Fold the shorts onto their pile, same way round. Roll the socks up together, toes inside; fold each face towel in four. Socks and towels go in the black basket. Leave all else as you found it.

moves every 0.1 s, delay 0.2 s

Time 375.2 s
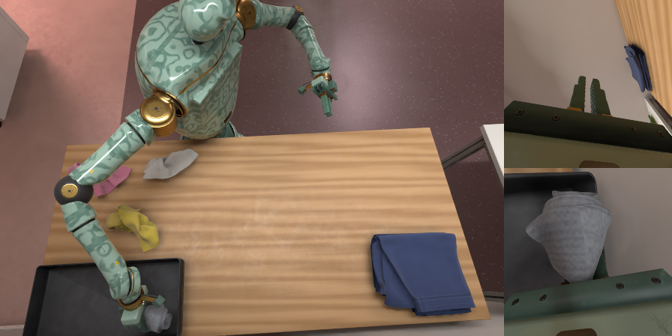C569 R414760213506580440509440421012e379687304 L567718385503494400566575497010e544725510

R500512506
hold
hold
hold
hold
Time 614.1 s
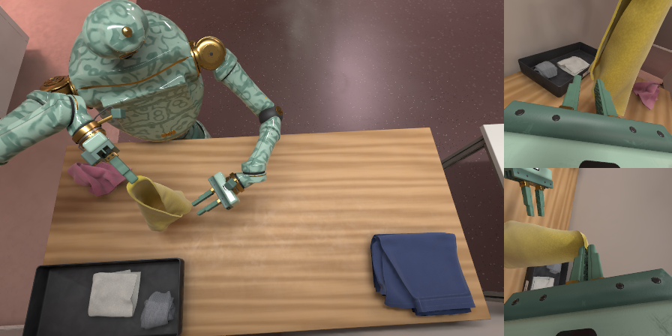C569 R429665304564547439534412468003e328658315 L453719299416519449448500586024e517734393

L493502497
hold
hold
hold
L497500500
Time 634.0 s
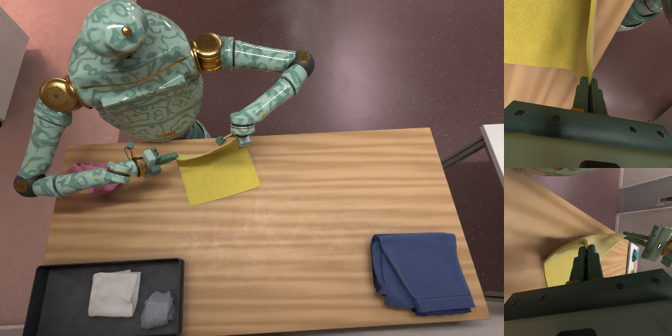C569 R428748359570550551541413529003e317722322 L487748378492596526470472591004e541691417

R500499499 L500499499
R501498496 L502499496501500501500
R503497492 L504498492503500501500
R505496486499501501500 L505497487505500502500
R506496482 L506497483506500502500
R506497482499501501500 L507498482507500502500
R506498482499501501500 L507499482507500502500
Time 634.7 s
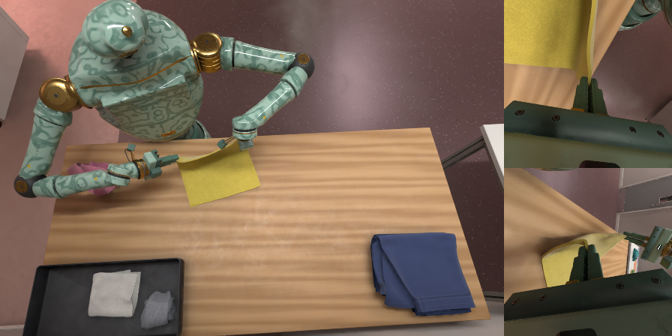C569 R429747355570551550541414530003e318721321 L489747375490595530470468590004e540691414

R506499482498501502500 L507500482506500502500
R506501481498501502500 L507501482505500502500
R506504481498501502500 L507503482505500501500
R506505482499502501500 L507505482505501501500
R506506482499502501500 L506507482505500502500
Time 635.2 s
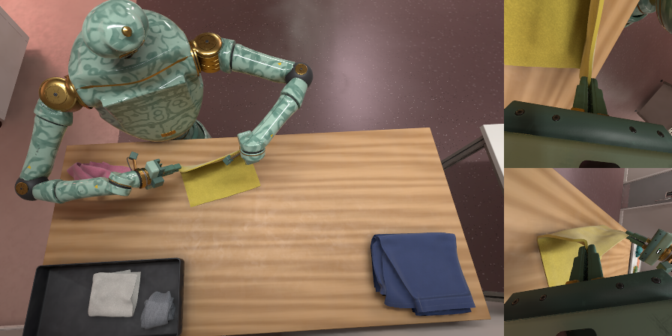C569 R433747345569554548544416531003e322719318 L492747365486590542472456585004e538691404

R505507482498502502500 L506508483505500502500
R505508483 L506509484505500501500
R505509484499501502500 L506509485505500501500
R504510484498502502500 L506511485504500501500
R504512485498502502500 L505512486503500501500
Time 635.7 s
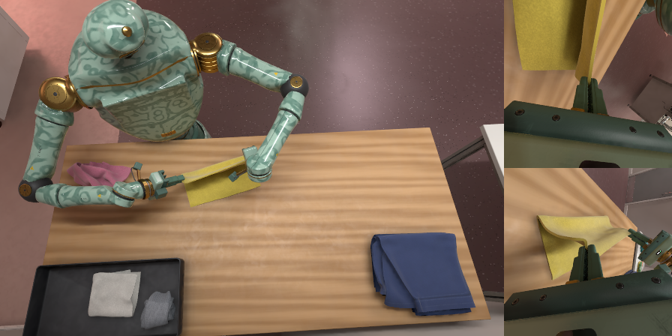C569 R436750336569557545547418531003e325719317 L496751355483585551474447581004e534692393

R504514486498502502500 L504514487503500501500
R504515486499502503500 L504516488503500501500
R504516486498502503500 L504517489503500501500
R503516488 L504516490503500500500
R503516489498501502500 L504516490503500500500
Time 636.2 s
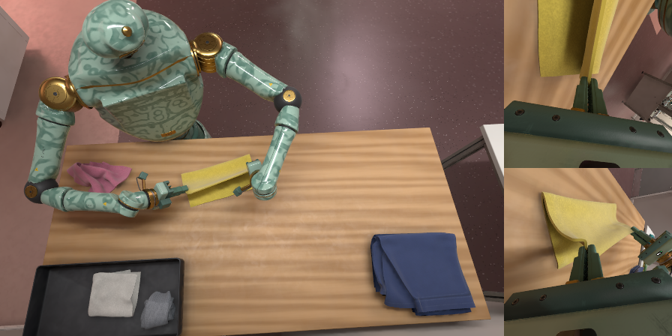C569 R438757328568560542551420531003e329720316 L498758347481580557475440576004e528697384

R502516490498502503500 L503517490
R502514492 L503514493501500500500
R501510495 L502509496501500500500
R500505498 L501505498
hold
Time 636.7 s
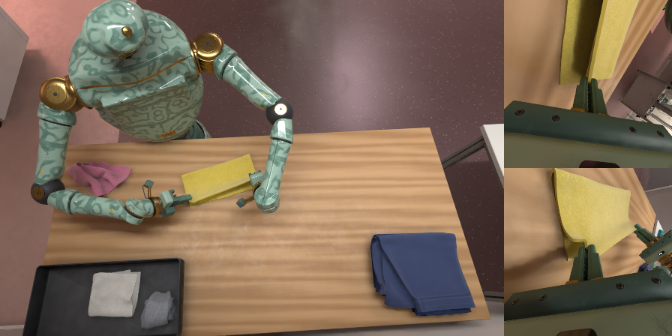C569 R440766322567563539555423532003e333722316 L500767342480577561476436573004e522703377

hold
L500499501
hold
R500502499 L501502499
R501505498 L501505498
R501506497 L501506497
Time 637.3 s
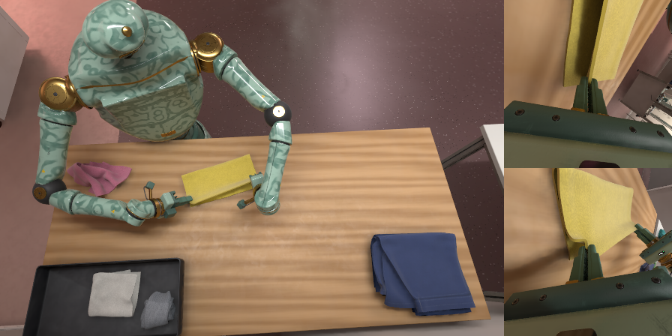C569 R440767321567564539555423532003e333723316 L500768341480577561476436573004e521703377

R500506497 L502506497
R500506498 L502505497
R501506498 L502505498
L501503499
hold
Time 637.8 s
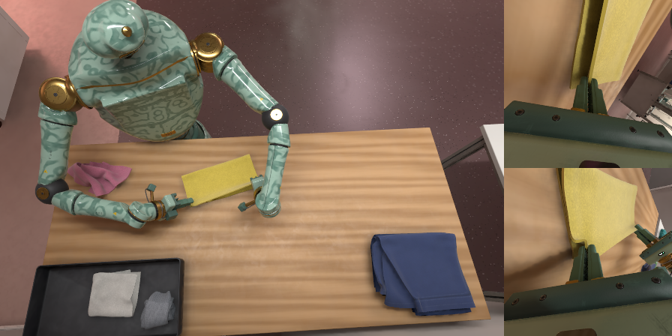C569 R441770320567564539555423532003e335724317 L501771340480577561476436573004e519706375

hold
hold
hold
R499499500500500501513 L500499500500500500512
R499498500 L500498500
L500497500
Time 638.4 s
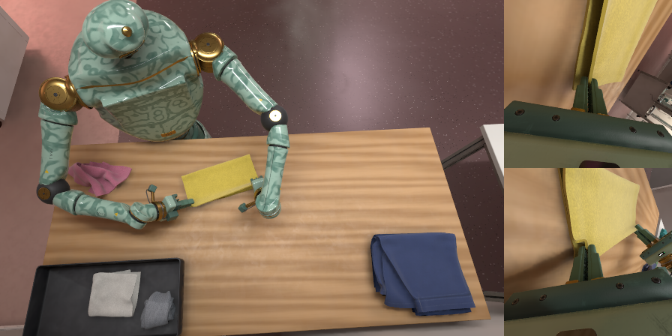C569 R441771320567564539555423532003e335725317 L501772339480577561476436573007e518706374

R500498500
R497498498 L501499497
R493498496 L502499493
R490498494 L503498490
R489497493 L503496488
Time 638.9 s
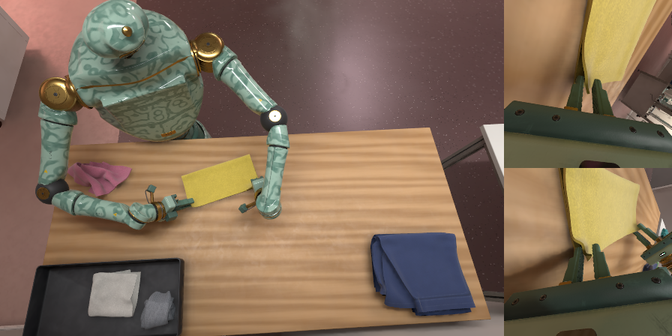C569 R440771319566564539556423532016e335724316 L502772338480577561476436573016e518706374

R488494493 L504492487
R487490492 L504488487
R488485493 L503483490e493495492
R491483495 L502481493e497500497
R496488498 L502487497e500503500
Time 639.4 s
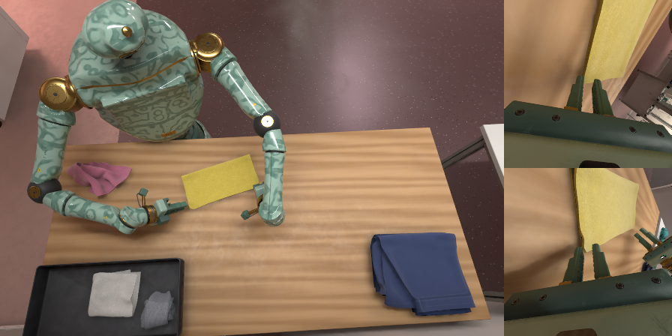C569 R434767315566564539556423532016e330722316 L504768332480577561476436573016e512705368

hold
R500499500 L500500500
hold
hold
hold
